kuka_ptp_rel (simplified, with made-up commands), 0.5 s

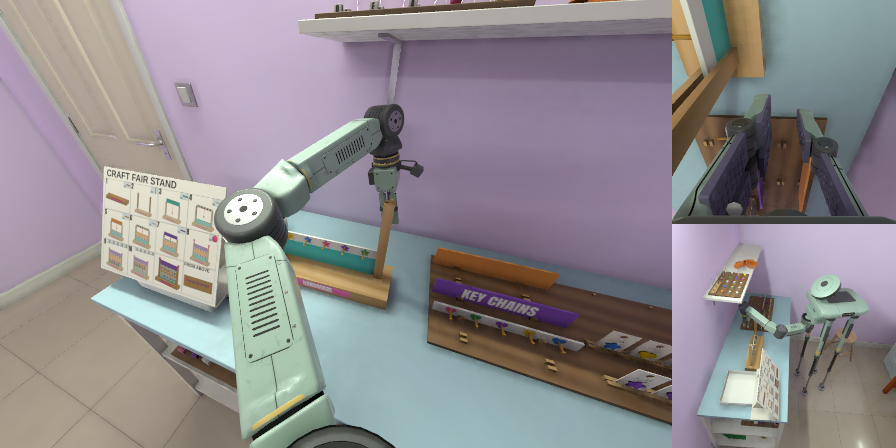R joints -32 106 77 76 66 100 56, 778 -123 205, -6 -20 -98, 96 -28 0, 22. Torso joints 609. Base. Head 3 36. Camera 244 4 554, 81 4 -59, 5 -100 0

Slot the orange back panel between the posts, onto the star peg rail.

PTP_REL {A1 19.41, A2 0.37, A3 4.47, A4 -11.89, A5 2.39, A6 -2.48, A7 -5.34}
